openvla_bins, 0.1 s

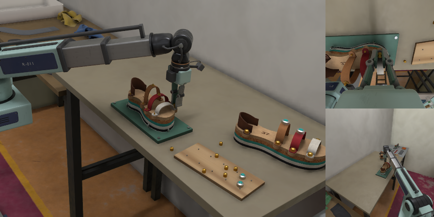R 50 -25 1499, -7 87 48, 60 42 -68, 12. Base. Camera 795, 7 -87 -48

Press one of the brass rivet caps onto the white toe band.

128 130 129 128 128 128 0 128 128 128
